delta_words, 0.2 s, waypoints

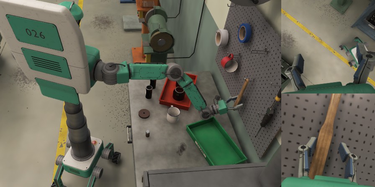R 631 1209 1139, 92 -39 10, 9 -4 -100, 58. L -647 1162 1706, 26 90 35, 81 -1 -58, 116. Base. Camera 1494, 2 71 70, 100 -2 0

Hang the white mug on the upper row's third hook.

R left 14 near 1 L right 0 B500500500
